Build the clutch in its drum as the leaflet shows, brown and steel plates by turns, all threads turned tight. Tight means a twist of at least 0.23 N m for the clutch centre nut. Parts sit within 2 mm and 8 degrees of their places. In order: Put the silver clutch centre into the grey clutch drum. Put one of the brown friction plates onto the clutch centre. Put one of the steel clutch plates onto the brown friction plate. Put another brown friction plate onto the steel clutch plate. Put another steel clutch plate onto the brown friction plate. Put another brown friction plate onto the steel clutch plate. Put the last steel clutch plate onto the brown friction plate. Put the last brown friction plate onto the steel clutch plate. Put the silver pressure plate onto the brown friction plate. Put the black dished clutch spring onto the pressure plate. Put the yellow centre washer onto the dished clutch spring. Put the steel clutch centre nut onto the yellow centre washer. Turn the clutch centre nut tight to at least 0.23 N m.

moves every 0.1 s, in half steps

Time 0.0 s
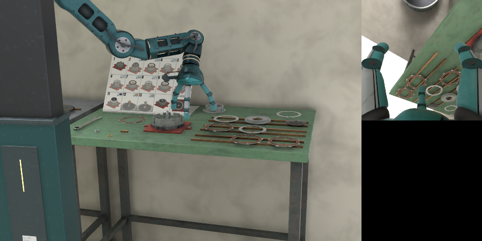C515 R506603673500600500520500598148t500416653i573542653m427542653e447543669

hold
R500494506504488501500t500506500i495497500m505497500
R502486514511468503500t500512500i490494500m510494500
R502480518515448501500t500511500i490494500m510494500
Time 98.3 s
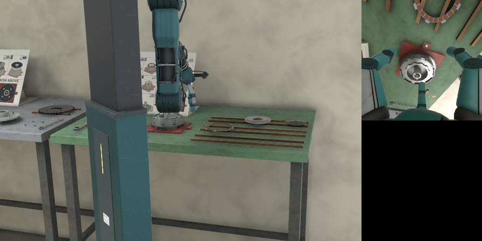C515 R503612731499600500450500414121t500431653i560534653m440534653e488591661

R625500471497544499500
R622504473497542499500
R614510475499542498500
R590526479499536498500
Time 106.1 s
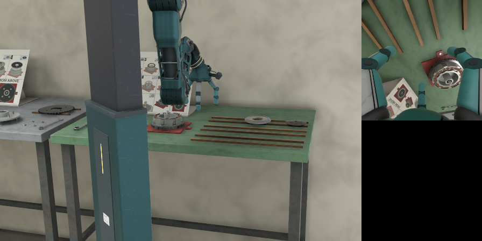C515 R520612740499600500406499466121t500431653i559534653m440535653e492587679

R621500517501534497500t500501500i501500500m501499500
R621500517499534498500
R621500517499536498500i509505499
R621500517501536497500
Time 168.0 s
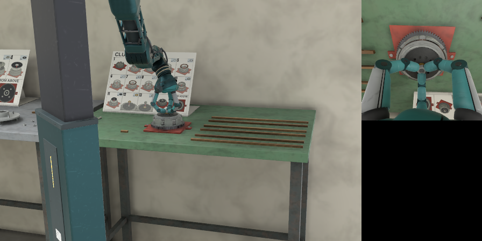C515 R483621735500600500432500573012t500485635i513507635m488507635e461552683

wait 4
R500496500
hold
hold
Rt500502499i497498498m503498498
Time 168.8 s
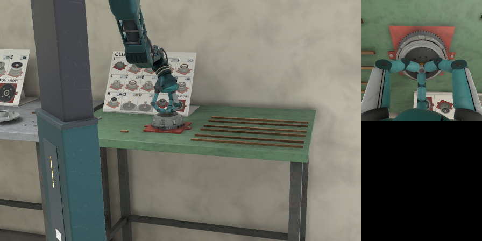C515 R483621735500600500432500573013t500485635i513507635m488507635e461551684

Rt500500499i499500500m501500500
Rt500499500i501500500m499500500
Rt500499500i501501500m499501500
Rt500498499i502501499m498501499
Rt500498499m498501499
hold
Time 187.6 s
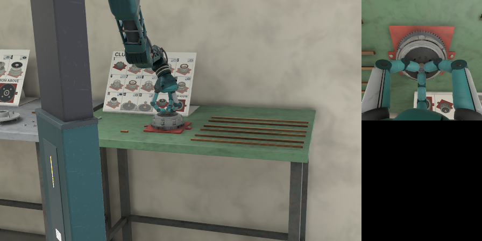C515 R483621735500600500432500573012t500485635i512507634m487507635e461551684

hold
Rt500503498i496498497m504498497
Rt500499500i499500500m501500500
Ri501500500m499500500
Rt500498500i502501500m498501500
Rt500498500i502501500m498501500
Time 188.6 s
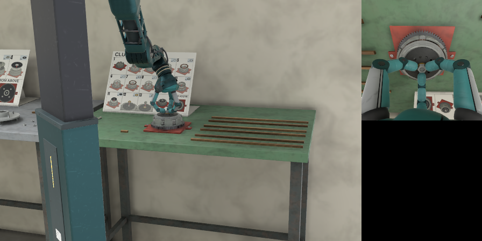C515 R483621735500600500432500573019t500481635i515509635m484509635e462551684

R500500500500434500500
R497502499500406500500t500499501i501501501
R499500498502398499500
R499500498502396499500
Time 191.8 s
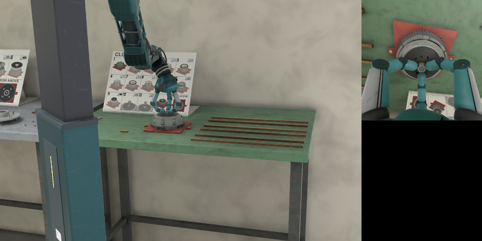C515 R483621735500600500417500556022t500480636i516509636m483510636e460554680

R501500497500396500500
R499500498502396499500
R499500498502396499500
R500502500500396500500
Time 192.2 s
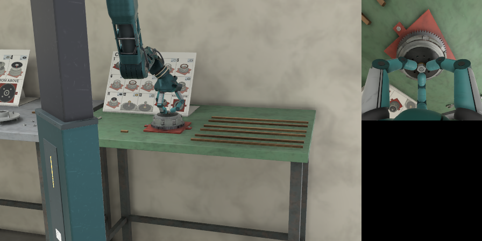C515 R483621735500600500402500481023t500480636i517510636m483510636e458562666

R500502500500396500500
R501500497500396500500t500505500i496498500m504498500
R501500497503396501500
R502500499503420501500m504498500
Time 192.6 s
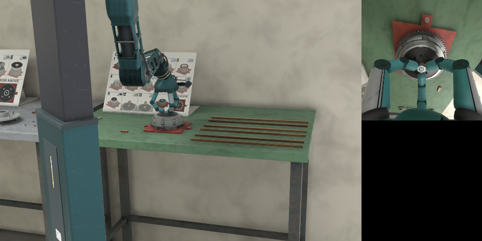C515 R483621735500600499445500417017t500483637i515508636m485509636e459566656

R500500500502462499500t500503498i496498497m504498497
R500500500500514500500t500507494i491495492m510494492
R499502498499566503500t500510492i487493489m514492488
R500500500500594500500t500508494i489494492m512493491
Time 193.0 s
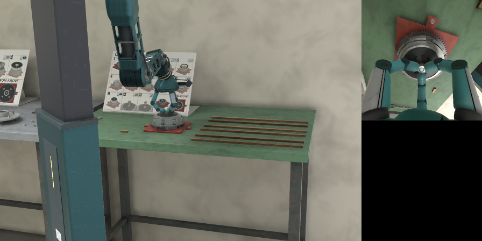C515 R483621735500600500440500420013t500485635i513507635m487508635e459566656

R500500500500604500500m511494492
R500500500500606500500t500507495i490494493
R500500500499606498500i491495493m510494492
R500500500499604498500t500506496i491495494
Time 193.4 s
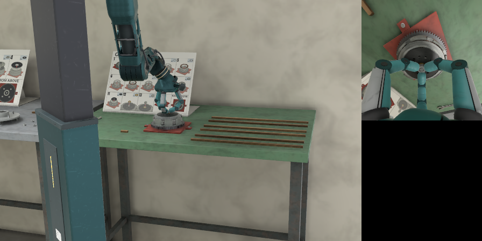C515 R483621735500600500401500486013t500485635i513507635m487508635e458562667

R500500500500604500500m509495493
R500500500500604500500i492495494
R500500500498604501500t500505496
R502498499498580501500t500503498i496498498m505497497
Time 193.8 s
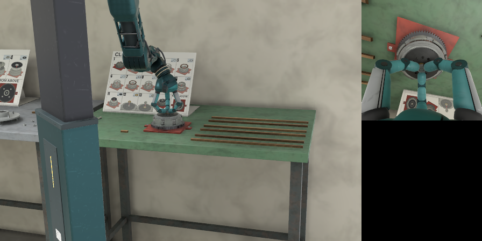C515 R483621735500600500420500560013t500485635i513507635m487508635e460554681

R502498499500538500500t500500501i499500500m501500500
R502498499500510500500t500499500i501500500m499501500
Rt500498500i501501500m498501500
Rt500497500i502501500m498501500
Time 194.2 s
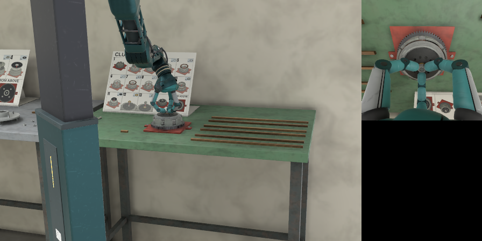C515 R483621735500600500432500573015t500484635i514508635m486508636e461551684

Rt500497500i502501500m498501500
hold
Ri502501500
R498500501500476500500t500499501i502501501m499501501
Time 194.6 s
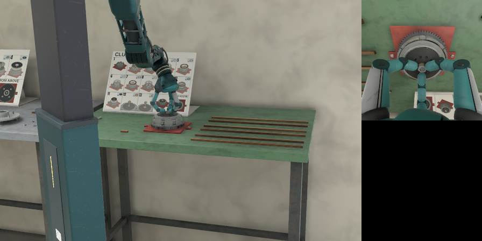C515 R483621735500600500432500573020t500481636i516509635m484509636e462551684

R498500501500434500500
R499502498500406500500
R501500497502398499500t500499500
R499500498502396499500
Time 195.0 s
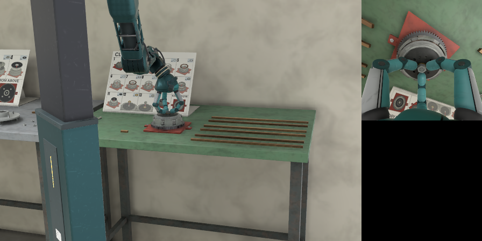C515 R483621735500600500402500520022t500480636i517510636m483510637e458559673

R499500498500396500500
R500500500500396500500
R500500500500396500500
R501502497502396499500t500505500i496498501m504498500
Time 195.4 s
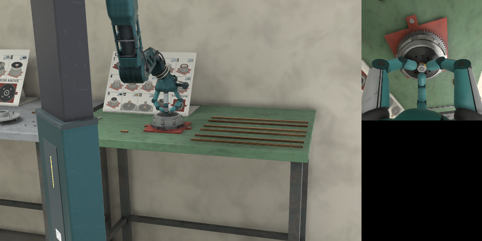C515 R483621735500600499417500444023t500480636i517510636m483510637e458565661

R501500497503396501500
R502500499502420499500t500505500m504498500
R502500499502462499500t500502498i497498497m504498497
R500502500500514500500t500505496i492495493m508495493
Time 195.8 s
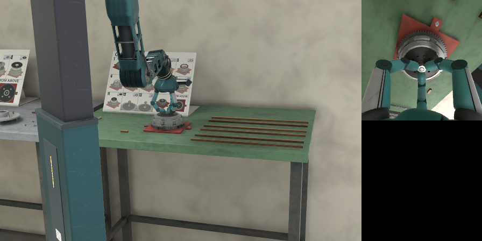C515 R483621735501600501459501409015t500484636i514508637m486508637e460567655

R499502498498566501500t500505495i491495492m509495492
R500500500498596501500t500503497i495497496m507496495
R500500500500604500500t500505497i493496495m508495494
R500500500502604499500t500506497i491495494m510494493
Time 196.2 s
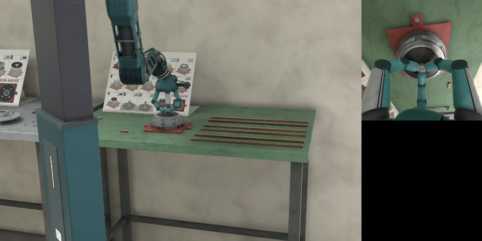C515 R483621735500600500414500449014t500484635i513508635m487508635e458565661

R500500500500604500500t500507495i490494492m511493491
R500500500500604500500
R500500500499606498500t500507496i490494493
R500500500498604501500
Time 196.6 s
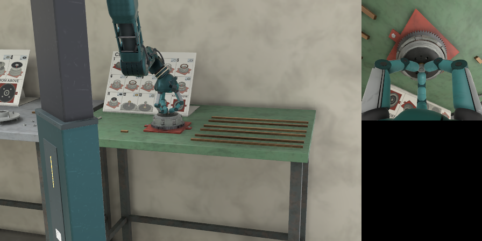C515 R483621735500600501403500525014t500484635i513508635m487508635e458559674

R500500500498604501500
R502498499500580500500t500503498i495497497m506497496
R502498499500538500500t500500499i499500500m501500500
R502500499500510500500t500499500i501500500m499500500
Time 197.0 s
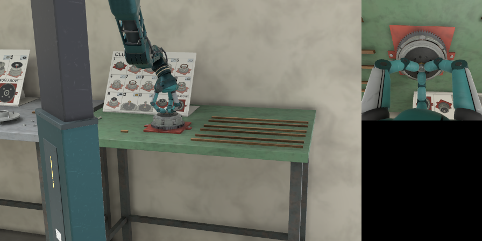C515 R483621735500600500431500573014t500484635i513508635m486508636e461552683

Rt500498500i501501500m498501500
Rt500497501i502501500m498501500
Rt500498500i502501500m498501500
hold
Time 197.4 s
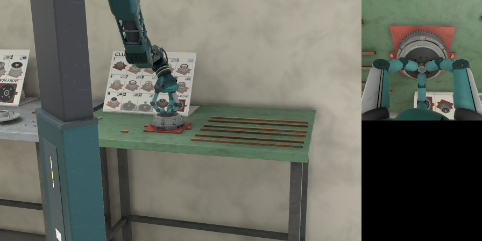C515 R483621735500600500432500573019t500482635i515509635m484509636e461551684

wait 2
Rt500499500
Rt500499501i501501500m499500500
Rt500499501
Ri502501501
Rt500499501
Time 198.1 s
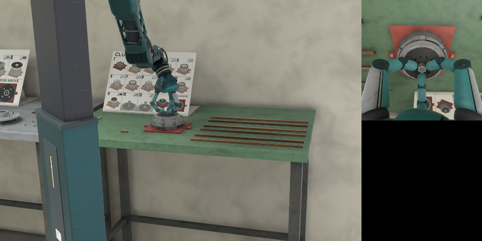C515 R483621735500600500432500573022t500480636i517510636m483510636e461551684

R500498500500494500500
R499500498500460500500
R499502496500422500500
R499502496500406500500
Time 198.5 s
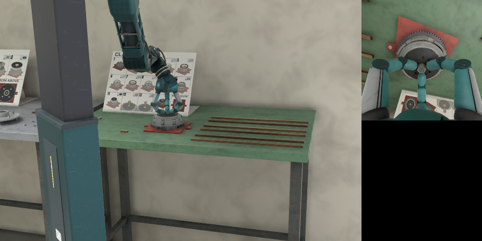C515 R483621735500600500409500541023t500480636i518510636m483510636e460555678

R499498498500404500500
R499500498500402500500
R499500498500404500500t500503500i498499500m502499500
R499500498500404500500t500505500i496498500m504498500
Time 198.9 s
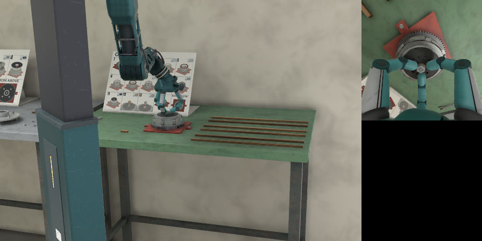C515 R483621735500600499405499470021t500481636i517510636m484509636e458563666

R502500499502410499500t500505500
R502500499502444499500t500499500i496498500m504498500
R499500498502480499500i496498500m504498500
R499502498i496498500m499500500
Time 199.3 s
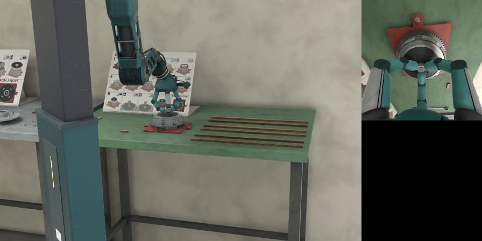C515 R483621735500600500421501439015t500482636i512507637m487507637e458565659

Ri496498500
Rt500503499i497498498m503498498
Rt500508495i491495492m511494493
Rt500513492i485492487m517490487
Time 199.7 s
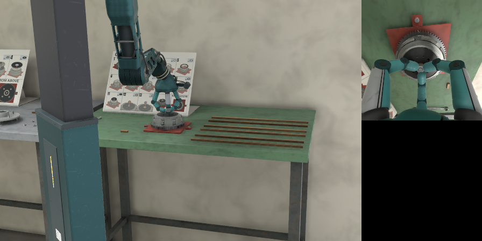C515 R483621734500600500421501439012t500484635i510506636m487507636e458566658

R501500502500502500500t500509494i488493490m514492490
R501500502500506500500t500508495
R501500502500514500500t500509495
R501500502500528500500t500510494i486492488m516491488
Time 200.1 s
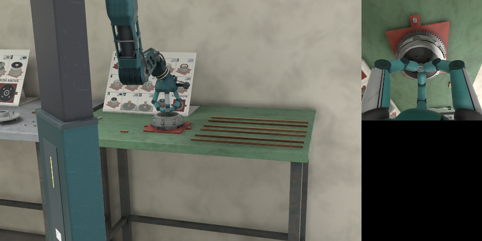C515 R483621734500600500416501446012t500484636i510506636m487507636e458565659

R501500502500542500500t500511492i484491486m518490486
R503502501500548500500t500512492i483491485m518490485
R503502501498550501500
R502500499498550501500m519490484
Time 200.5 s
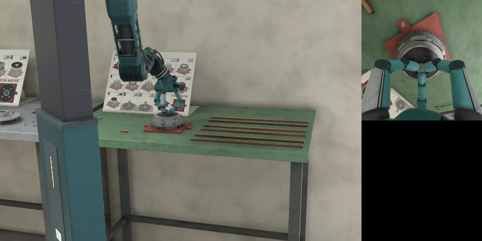C515 R483621735500600500403500478012t500484636i511506636m487507636e458563664

R502500499500550500500
R502502499500550500500
R504502499500548500500t500509494i487493489m515492489
R504502499498530501500t500503498i495497497m506497497
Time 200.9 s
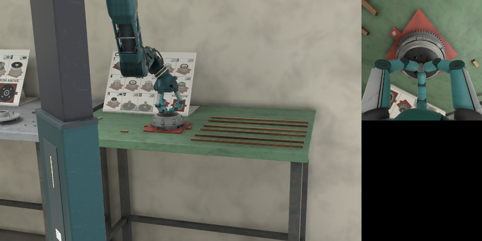C515 R483621735500600501401500510013t500483636i511506636m487508637e458560670

R504502499498512501500t500500499i500500499m500500499
Rt500499500i501500500m499500500
Rt500498500i502501500m499501500
Rt500497500i502501500m498501500
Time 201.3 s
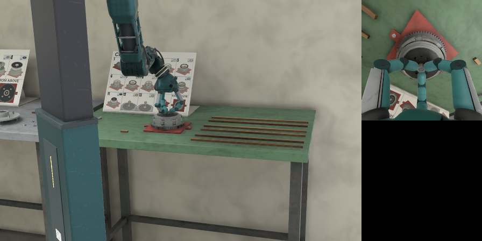C515 R483621735500600500401500513016t500482636i512507636m485508637e458560671

Rt500497500i503502500m497502500
Rm497502499
hold
Ri503502500
hold
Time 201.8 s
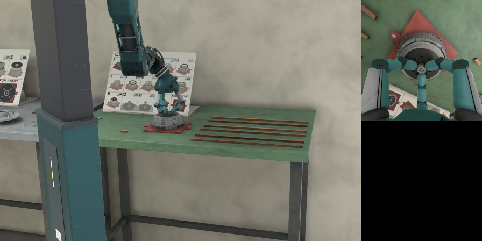C515 R483621735500600500401500513022t500480636i516509636m482510636e458560671

hold
hold
hold
R500502500500472500500
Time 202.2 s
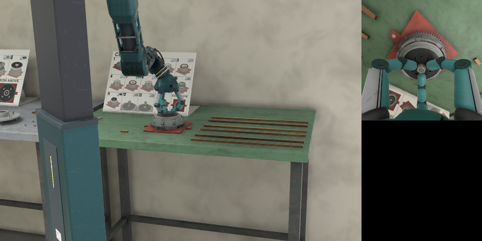C515 R483621735500600500401500511024t500480636i517510636m482510636e458560671

R501502502500448500500t500503500i498499500m502499500
R500500500500462500500t500505500i496498500m504498500
R500500500502486499500
Rt500504500i496498500m504498500
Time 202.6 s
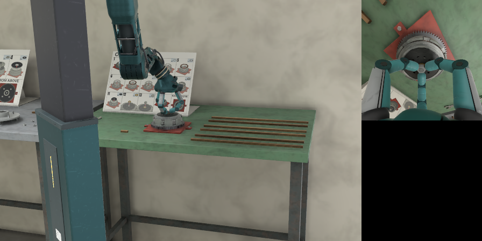C515 R483621735500600500401500487016t500484636i514508636m485509636e458562667

R500500500500500500500t500503500i496498500m504498500
Rt500498500i496498500m499500500
Rt500501499i497498498m503498498
Rt500507495i491495492m510494492
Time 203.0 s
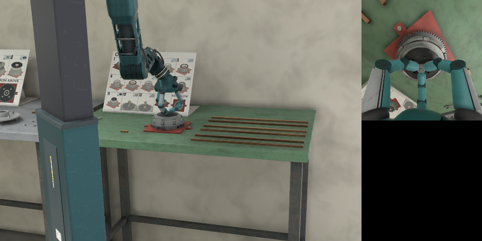C515 R483621735500600500401500487013t500484636i512507636m486508636e458562667

Rt500510494i488493489m513492490
Ri489493491m512493491
hold
R500500500500506500500
R500500500500512500500
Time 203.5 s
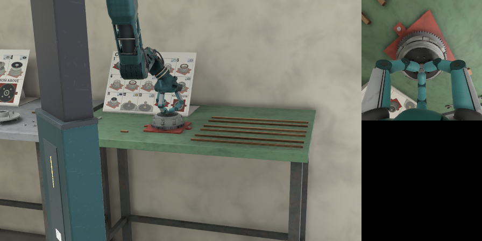C515 R483621735500600500400500490012t500485635i512507636m487508636e458562667

R500500500500520500500i488493490m513493490
R500500500500526500500t500510494i486492489m515492489
R500500500500528500500t500512492i484491487m517491487
R502502499500530500500t500512491i484491486m518490485
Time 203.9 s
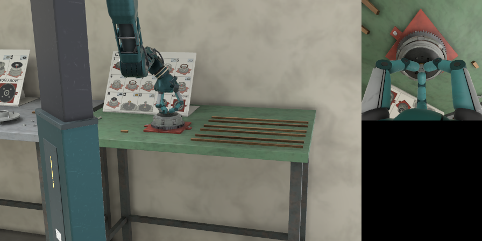C515 R483621735500600500400500508013t500485636i512507636m486508636e458560670

R502502499498530501500
R502502499498530501500i483490486
R502502499500530500500
R502502499500528500500t500510493i486492489m514492489
